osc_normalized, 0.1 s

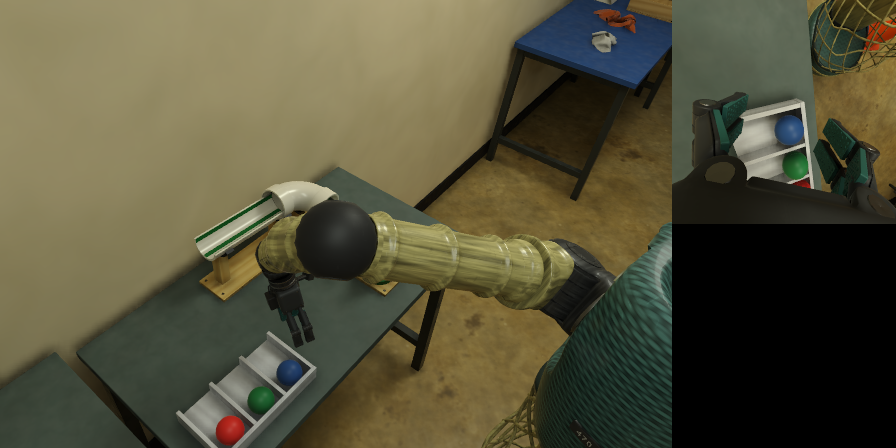R 455 -588 146, -11 25 -96, 12 96 24, 94. Base. Camera 817 120 1262, -39 -61 -69, -86 51 5

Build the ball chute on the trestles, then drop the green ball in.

[0.156, 0.058, -0.034, 0.040, -0.017, 0.119, -0.59, 0.000, 0.000, 0.000]
